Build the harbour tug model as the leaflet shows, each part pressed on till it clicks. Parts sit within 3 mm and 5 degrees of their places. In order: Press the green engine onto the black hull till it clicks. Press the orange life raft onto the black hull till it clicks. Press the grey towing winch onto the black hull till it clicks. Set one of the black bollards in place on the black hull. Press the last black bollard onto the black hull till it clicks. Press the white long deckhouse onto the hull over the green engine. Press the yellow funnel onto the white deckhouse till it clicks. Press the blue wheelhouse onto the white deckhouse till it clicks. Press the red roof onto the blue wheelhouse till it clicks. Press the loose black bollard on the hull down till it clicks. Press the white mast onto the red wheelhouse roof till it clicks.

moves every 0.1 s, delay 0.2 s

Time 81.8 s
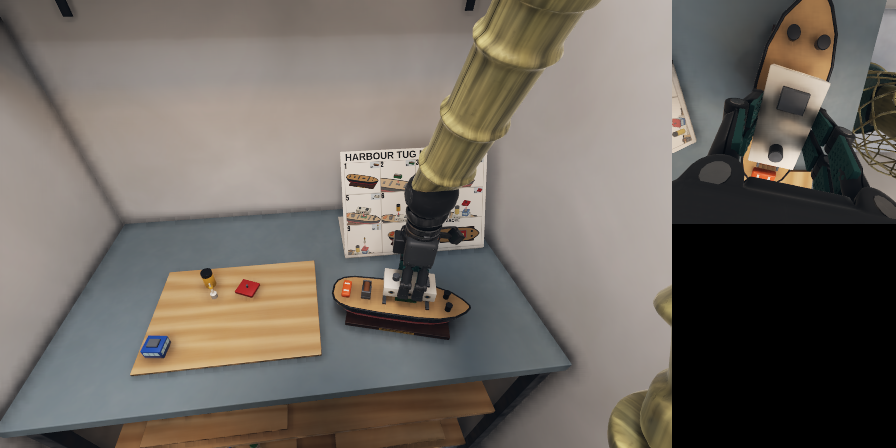C541 R541630359500600500483500402055e547463308

R499504500
R498507499500500501500
R498507499
R499505500
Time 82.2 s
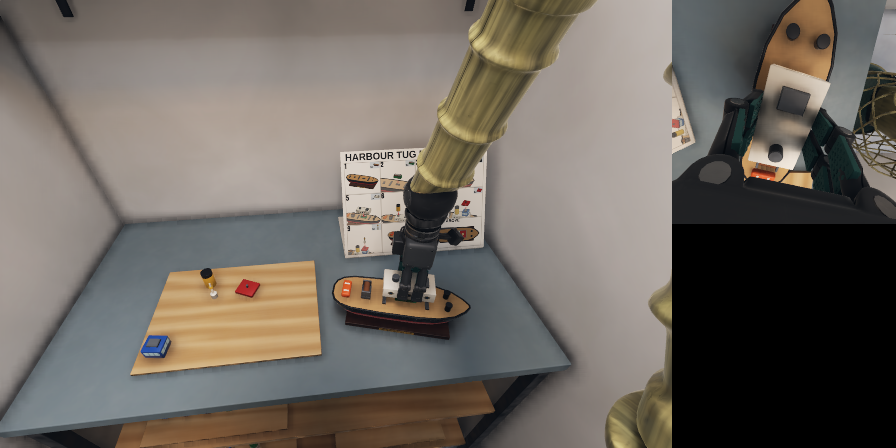C541 R540631359500600500483500401055e546464308

R500506500
R500507500
R500508500
R500508500
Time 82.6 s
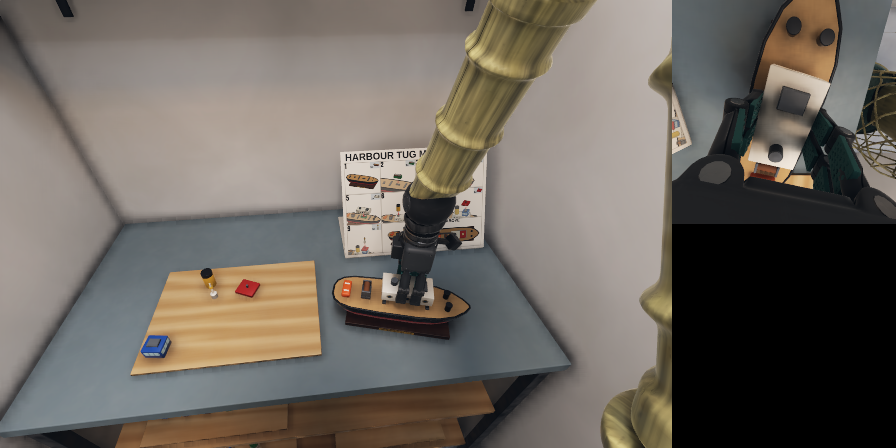C541 R540634359500600500483500401055e547465311

R500508500
R499508500
R499508500
R499508500
